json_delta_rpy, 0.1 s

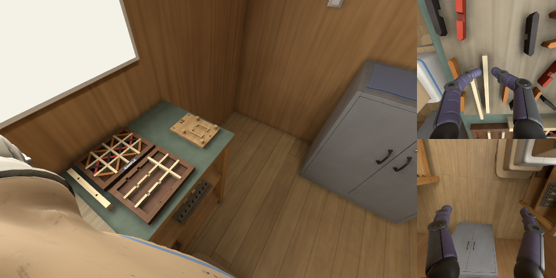R 263 -375 344, 0 0 -100, 0 100 0, 126, tips 0 -74 146, 0 74 147. L -133 422 49, 0 -1 -100, 7 100 0, 17, tips 0 17 146, 0 -17 146. Base. Head 31 49. Camera 79 41 691, 56 34 -75, 52 -85 0

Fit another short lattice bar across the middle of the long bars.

{"left": {"position": {"x": -0.8, "y": -0.4, "z": -4.0}}}
